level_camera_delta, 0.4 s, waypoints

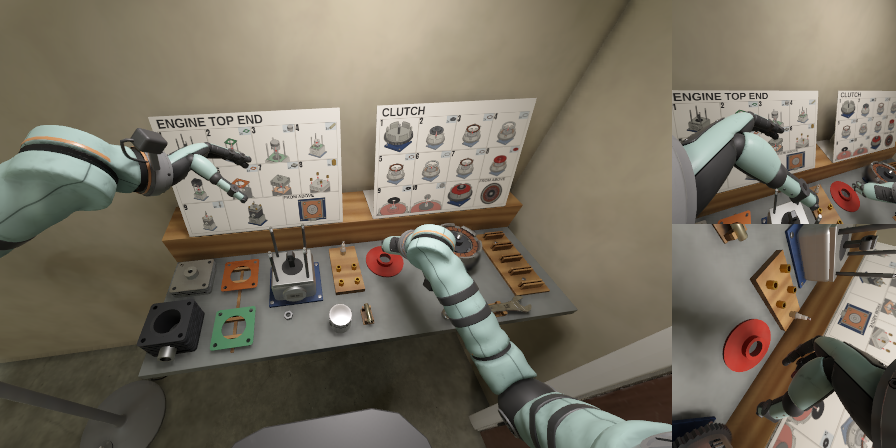R 177 521 431, 48 66 58, -87 29 39, 40, tips 13 3 104, 13 75 105, 5 37 62. L -153 252 356, 76 62 17, 18 4 -98, 81, tips 13 10 103, 18 -89 104, 3 -89 105. Base. Camera 1447, 1 71 70, 100 -1 0

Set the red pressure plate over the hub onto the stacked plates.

R472504509497518528499t500500500i500499500m500500499 L500500500 B500500500
